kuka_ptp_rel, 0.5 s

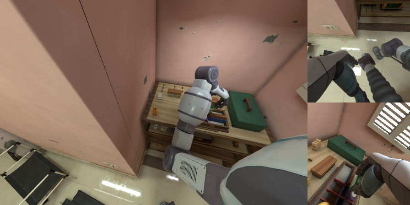R joints 43 -6 35 118 -64 -115 52, 462 -545 943, 0 0 -100, -56 -83 0, 36, tips 21 29 153, 34 86 155, 9 87 154. L joints -23 15 -15 133 7 -101 24, 74 144 673, -78 -4 -63, -63 -3 78, 119, tips 21 14 152, 30 -130 154, 6 -130 154. Torso joints 509. Base. Camera 169 -28 1477, 62 -24 -75, -36 -93 0

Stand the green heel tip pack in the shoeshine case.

R: PTP_REL {A1 -0.99, A2 -0.22, A3 -1.25, A4 -1.39, A5 0.71, A6 0.01, A7 2.68}
R: GRIP(21.6)
L: PTP_REL {A1 0.05, A2 0.02, A3 0.07, A4 0.01, A5 0.10, A6 -0.03, A7 -0.04}
